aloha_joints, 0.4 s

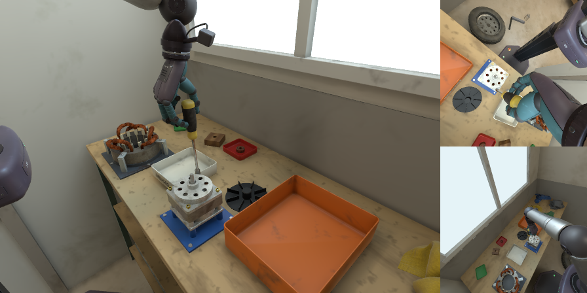R joints -5 33 -35 90 17 74 146, 502 -159 1117, 46 6 -89, -89 2 -46, 29, tips 14 26 124, 23 70 125, 6 69 125, -10 43 56, -22 41 51. Torso joints 799. Base. Camera 221 -652 1360, 51 69 -51, 78 -62 -5
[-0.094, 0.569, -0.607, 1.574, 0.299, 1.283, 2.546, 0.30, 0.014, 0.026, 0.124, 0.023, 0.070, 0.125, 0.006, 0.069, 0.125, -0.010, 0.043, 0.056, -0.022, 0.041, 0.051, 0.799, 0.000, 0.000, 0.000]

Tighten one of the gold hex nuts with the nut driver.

[-0.092, 0.564, -0.605, 1.581, 0.306, 1.272, 2.542, 0.35, 0.015, 0.022, 0.124, 0.023, 0.073, 0.125, 0.006, 0.073, 0.125, -0.010, 0.043, 0.056, -0.022, 0.041, 0.051, 0.799, 0.000, 0.000, 0.000]
